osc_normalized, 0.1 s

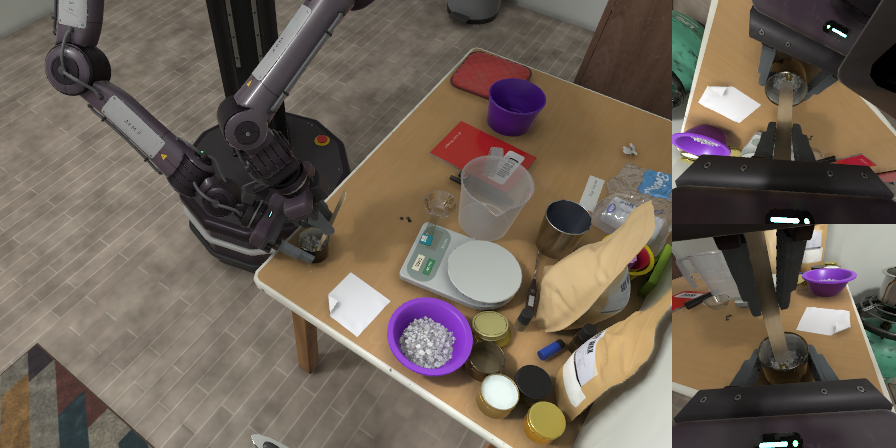R 506 91 27, 42 83 -37, 89 -46 0, 62. L 509 120 96, 10 46 -88, -99 17 -2, 22. Camera 1148 33 918, -61 10 -79, 16 99 0

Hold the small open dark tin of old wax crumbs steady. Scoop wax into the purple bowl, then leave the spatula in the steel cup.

[0.000, 0.000, 0.000, 0.000, 0.000, 0.000, -0.02, -0.002, 0.013, -0.028, -0.161, 0.022, 0.009, 1.00]
